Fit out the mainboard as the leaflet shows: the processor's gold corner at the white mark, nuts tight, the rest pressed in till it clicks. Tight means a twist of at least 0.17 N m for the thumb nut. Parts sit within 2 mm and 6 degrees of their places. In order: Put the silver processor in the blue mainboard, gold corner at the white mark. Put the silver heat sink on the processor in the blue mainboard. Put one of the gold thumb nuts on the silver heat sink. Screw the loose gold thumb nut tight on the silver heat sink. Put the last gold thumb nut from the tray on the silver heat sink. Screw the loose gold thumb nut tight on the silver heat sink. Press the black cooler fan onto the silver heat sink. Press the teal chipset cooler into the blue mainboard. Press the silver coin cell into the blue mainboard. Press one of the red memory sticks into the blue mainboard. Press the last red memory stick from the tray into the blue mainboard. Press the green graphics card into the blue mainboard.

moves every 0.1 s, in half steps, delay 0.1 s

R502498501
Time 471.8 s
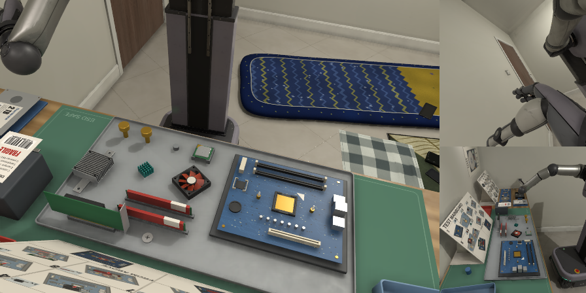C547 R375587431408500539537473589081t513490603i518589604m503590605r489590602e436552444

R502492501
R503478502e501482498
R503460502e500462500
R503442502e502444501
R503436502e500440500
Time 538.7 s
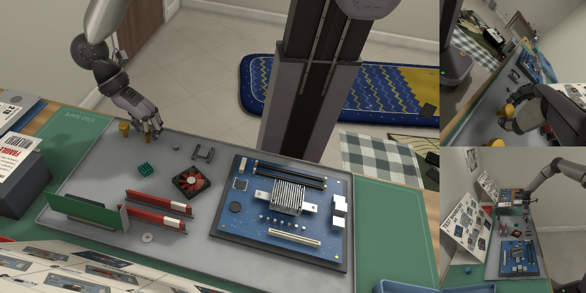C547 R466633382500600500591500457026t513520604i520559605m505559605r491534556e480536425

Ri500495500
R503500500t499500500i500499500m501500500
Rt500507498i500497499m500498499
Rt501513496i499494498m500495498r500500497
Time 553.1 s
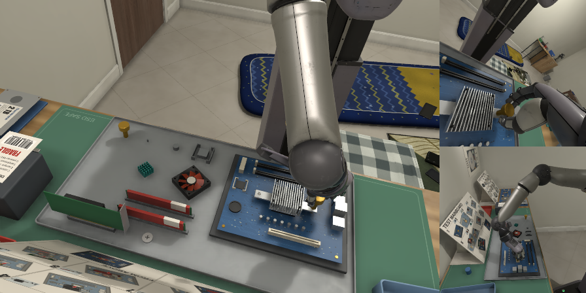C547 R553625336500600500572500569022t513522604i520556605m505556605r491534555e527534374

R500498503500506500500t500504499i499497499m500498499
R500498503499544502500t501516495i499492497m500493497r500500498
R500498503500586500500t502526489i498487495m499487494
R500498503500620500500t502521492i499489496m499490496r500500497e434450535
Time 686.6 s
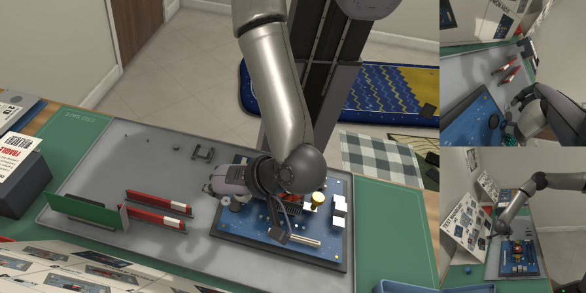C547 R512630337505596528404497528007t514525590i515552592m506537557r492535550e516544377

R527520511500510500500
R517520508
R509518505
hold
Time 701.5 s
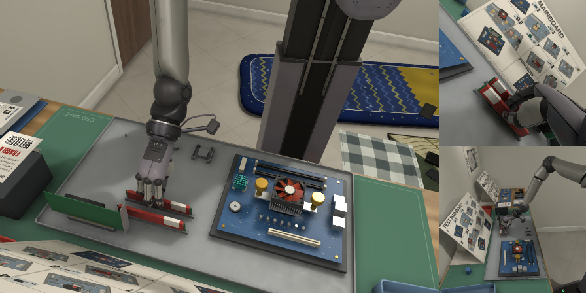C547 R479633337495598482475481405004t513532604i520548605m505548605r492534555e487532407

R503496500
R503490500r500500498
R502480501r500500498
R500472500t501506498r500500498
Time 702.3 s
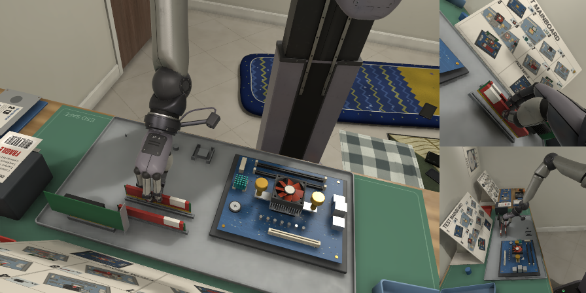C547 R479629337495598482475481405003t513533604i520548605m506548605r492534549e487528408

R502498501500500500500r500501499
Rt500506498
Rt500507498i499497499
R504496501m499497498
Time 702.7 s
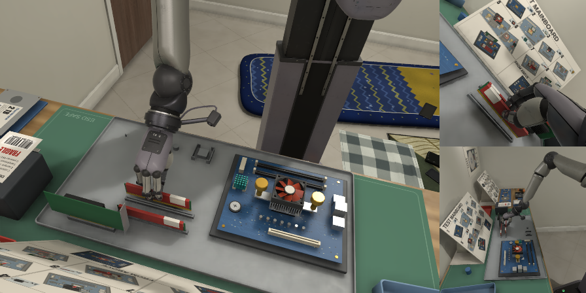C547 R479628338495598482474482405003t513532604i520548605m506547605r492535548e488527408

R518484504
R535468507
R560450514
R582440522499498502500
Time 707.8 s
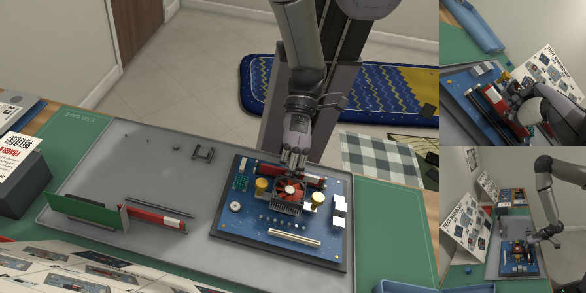C547 R545629354494597477479476405001t512534604i520548605m505548605r492537547e521526378

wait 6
Rt502513495i498492497m500493497
R501500498t501505498i499497499m500498499
Rt500499500i500501500m500501500
Rt500498500i501502500m500502500
R503500500t500498500i501503500m500503500
Ri500502500
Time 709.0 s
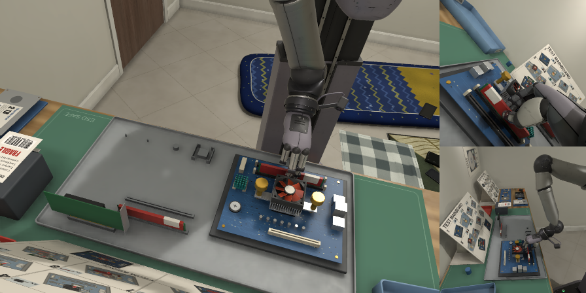C547 R545629354494597477479476405005t512532604i519549605m505549605r492537547e521526378

Ri500501500m500501500
Ri500499500
Ri500499500
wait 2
R500480500
R494460498499500502500
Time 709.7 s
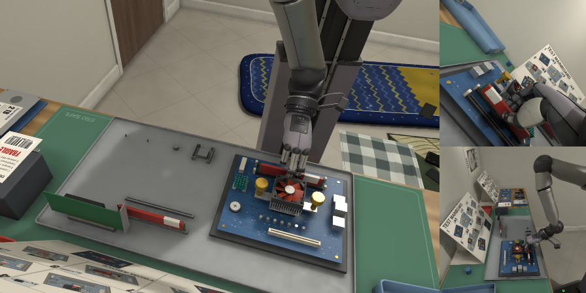C547 R545629354494597477479476405007t512530604i520550605m505550605r492537547e521526378

R476436491497502508500
R454428484493502515500
R429434474492504527500t500499500r500499503
R408450465491506534500t500495500i500504500m500504500r500498505
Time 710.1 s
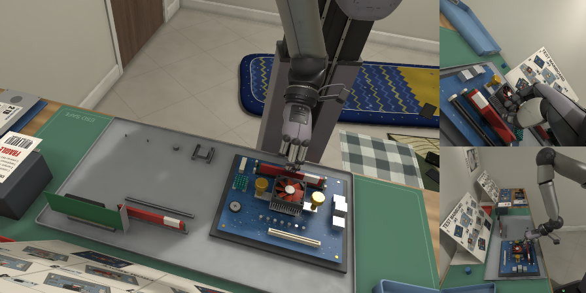C547 R541621353491596475479474406007t512530604i520550605m505550605r492537547e519517382

R393470458493508538500r500498505
R385488455496508538500r500498505e498492506
R382504455501506531500t501498500r500499504
R381514454503506522500
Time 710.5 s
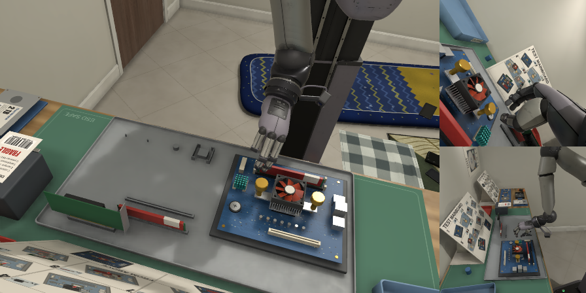C547 R524615346471592472482466408015t512526604i520553605m505554605r492534552e519511386

R381520454505504509500r500500502
R379522453507504498500
R378524454508502483500
R381526457510500472500
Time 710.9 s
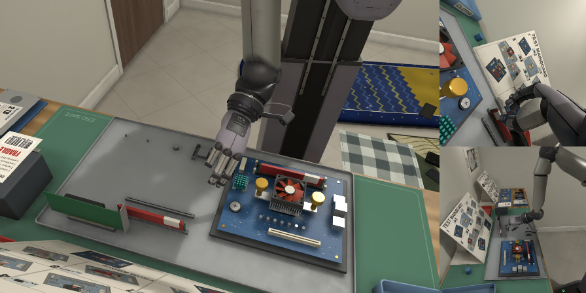C547 R504618338463590475482467407016t513525604i520554605m505554605r492534555e515514387

R391526464507498465500
R404524470507498462500
R422522476505498465500
R441520481502498471500
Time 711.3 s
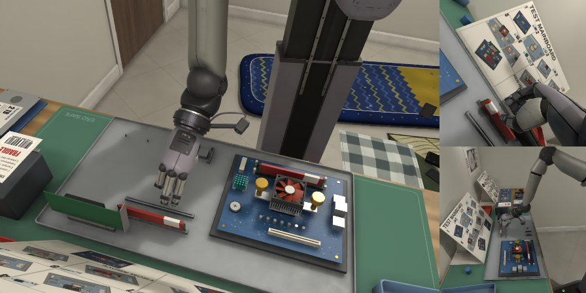C547 R486623332480596479478475406016t513525604i520554605m505554605r492534556e501519395

R460522489501500480500
R477522494500500487500
R488516498
hold
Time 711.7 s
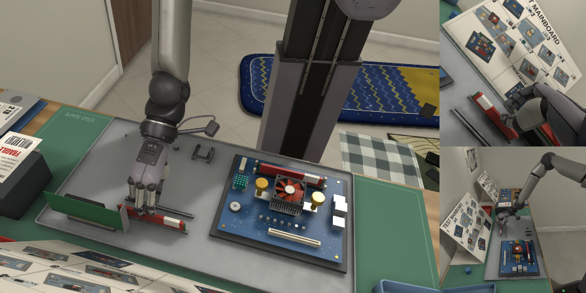C547 R478627329494598481475480405016t513525604i520554605m505554605r492534556e491527402

R500500500
hold
hold
R502506501
R502514501502502501500
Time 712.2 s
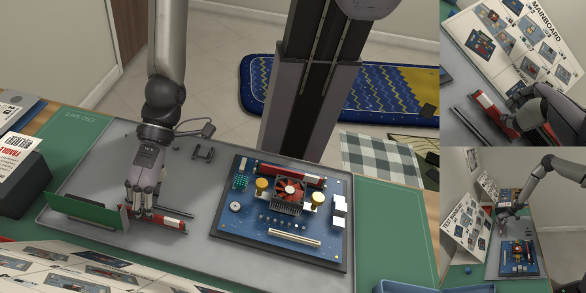C547 R477628329495598481475480405016t513525604i520554605m505554605r492534556e490529403

R502522501
R501522498
R502520501
R502516501
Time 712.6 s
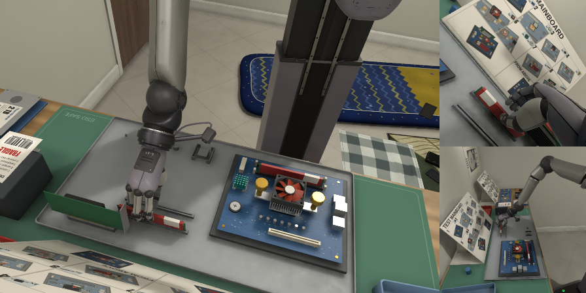C547 R477631329494598481474481405016t513525604i520554605m505554605r492534556e491531401

R502510501
hold
hold
hold
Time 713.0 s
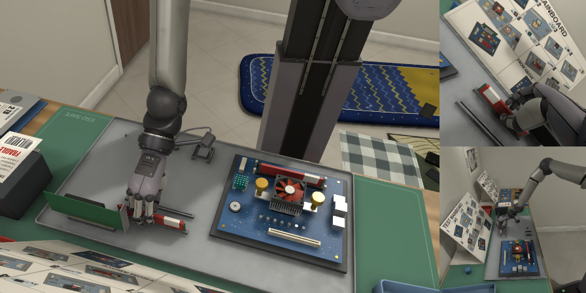C547 R477634329494598481474480405016t513525604i520554605m505554605r492534556e491533400

Rt500503500i500497500m500496500
Ri500496500
Rt500503500i500496500m500495500
Rt500503500i500496500m500495500
Rt499503500i500497500
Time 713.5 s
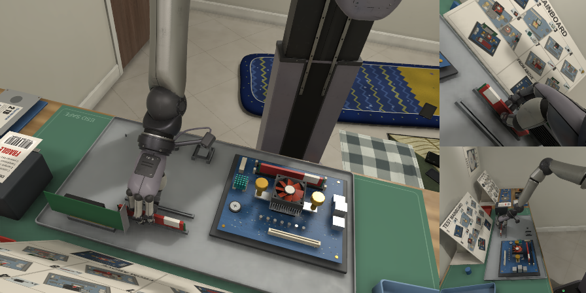C547 R477634329494598481474480405010t513528604i520550605m505551605r492534556e491533401

hold
Rt500503499i500498499m500498499r500500499
Rt501507498i499497499m500496498r500500498
Ri499497499
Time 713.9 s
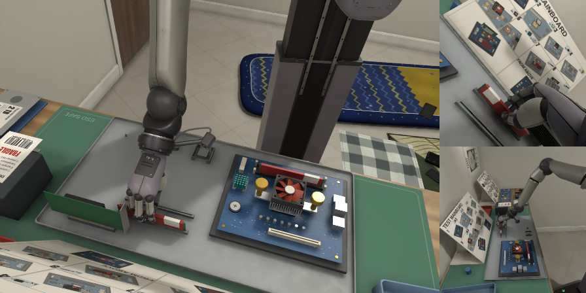C547 R477634329494598481474480405005t513530604i520548605m505547605r492534555e491533401

R503496500r500500497
R503494500i500497499
R502484501r500500498
R502476501r500500498
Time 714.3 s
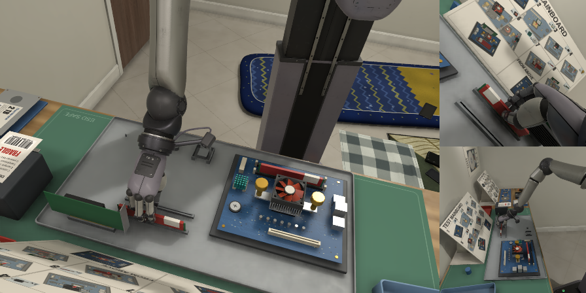C547 R477633329494598481474480405003t513531604i519547605m505547605r492534552e491533400

R502470501t500506498r500500498
R503470502
R502478501r500500498
R502486501
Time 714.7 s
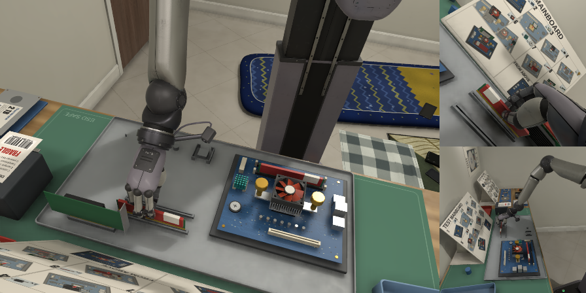C547 R477630329494598481474480405003t513531604i520546605m505546605r492534550e491530401

hold
Rr500501499
hold
hold
R516486505
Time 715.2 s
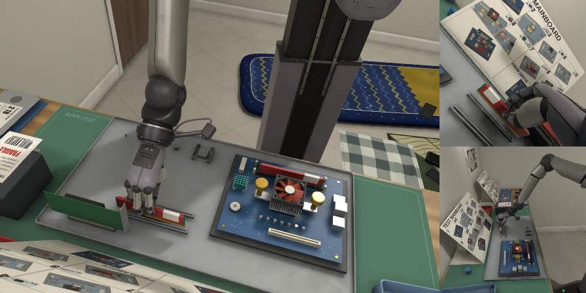C547 R477628329494598481474480405003t513531604i520546605m505546605r492535548e491529402

R531472512r500501499
R555456523e516446505
R575448534e525434504
R592442542e535422505
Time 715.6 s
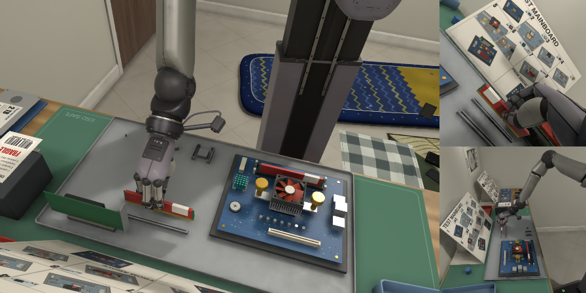C547 R482624331494598481474480405003t513531604i520546605m505546605r492536547e493524402

R602440548e548416500
R608442550501498498500e554420499
R610446551
R614458552
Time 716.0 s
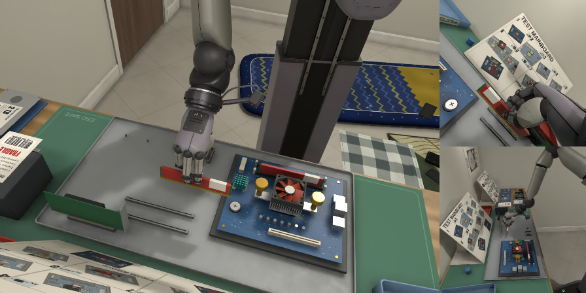C547 R499614339495598481475480405003t513531604i520546605m505546605r492536547e499511402

R617472555
R622488556
R622498556
R620510554e548506456
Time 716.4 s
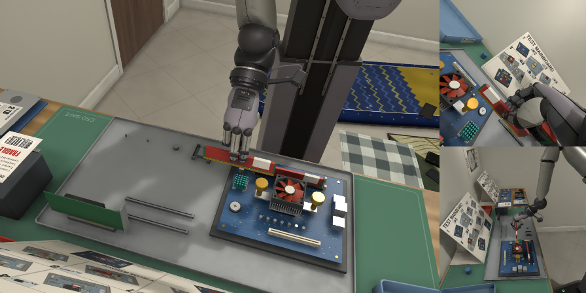C547 R518610347495598481475480405003t513531604i520546605m505546605r492536547e509502400

R617520552498498499500
R607536549
R596550543
R575560534
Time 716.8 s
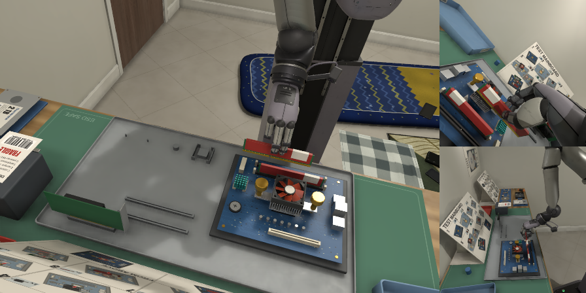C547 R537614356495598481475480405003t513531604i520546605m505546605r492536547e517505391

R555564523
R533556516
R518544509
R508526506
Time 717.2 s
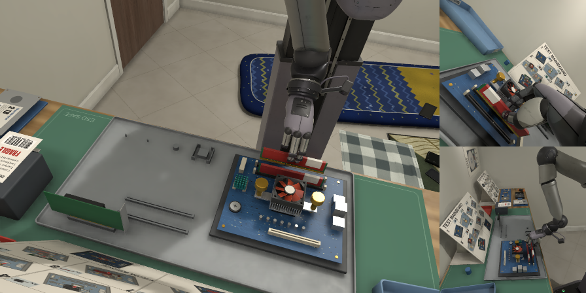C547 R545624359495598481475480405003t513531604i520546605m505546605r492536547e523517380

hold
hold
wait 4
R503500500502500501500
R503504500
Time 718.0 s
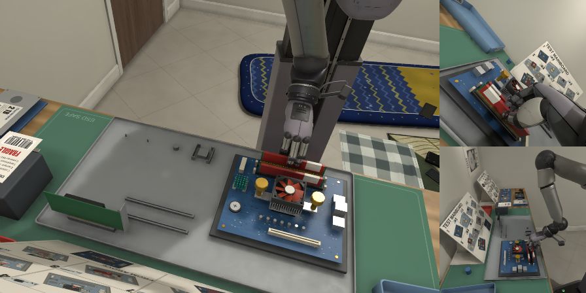C547 R546626360496598481475480405003t513531604i520546605m505546605r492536547e524521378

R503506500
R502506501
R502504501
R502504501
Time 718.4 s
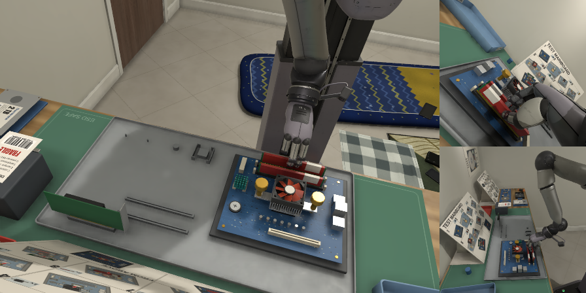C547 R546627360495598481476481405003t513531604i520546605m505546605r492536547e524522378

R502506501
R502508501
hold
hold
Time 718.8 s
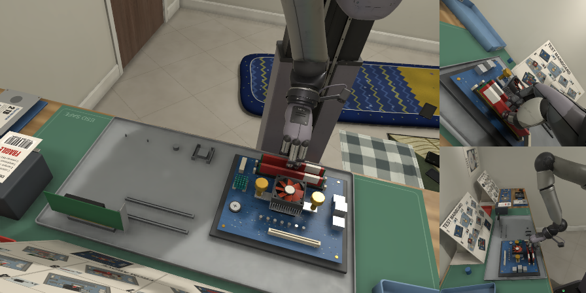C547 R546628360495598481476481405003t513532604i520547605m505547605r492536547e525523377

hold
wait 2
R502502501496500502500t501511497i498493498m500494498
R501506498490500503500t502517493i498490496m499491496
R501508498
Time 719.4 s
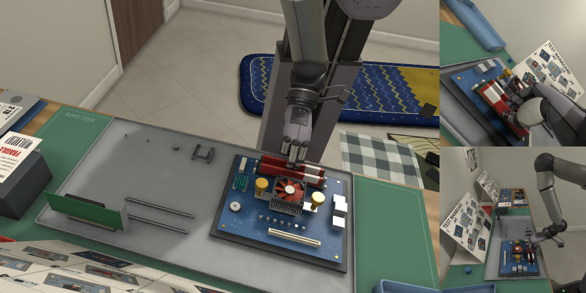C547 R546629360495598480476480405002t513533604i520547605m505547605r492536547e525523377

R501508498t502517492i498489495m499490495
R501510498497500500500r500501500
R501512498t502517493i498490496
Rm500491496
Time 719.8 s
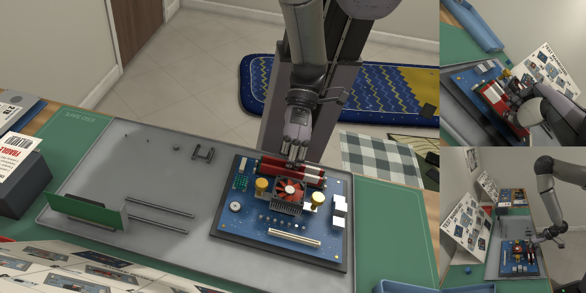C547 R546629359494597476476475406001t513533603i520546605m504546605r492536547e525526376

hold
hold
R501504498
R501498498
R501496498
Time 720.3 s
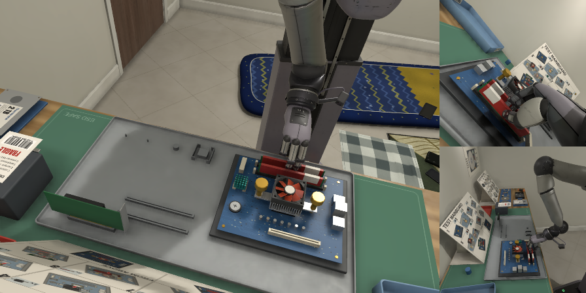C547 R546629359494597476476475406001t513533603i521546605m505546605r492537547e525526376

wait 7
Rt501514495i498492497m500493497
R503500500t500505499i499497499m500498499
Rt500499500i500501500m500501500
Rt500498500i500502500m500502500
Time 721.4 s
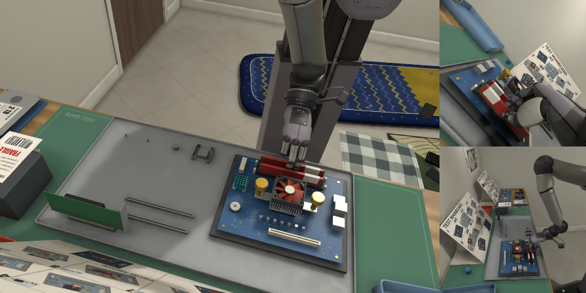C547 R546629359494597476476476406002t513531604i520546605m505546605r492537547e525526376

Rt500498500i500503500m500503500
hold
Rm500503500
Rm500504501
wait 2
R496478499m500505501
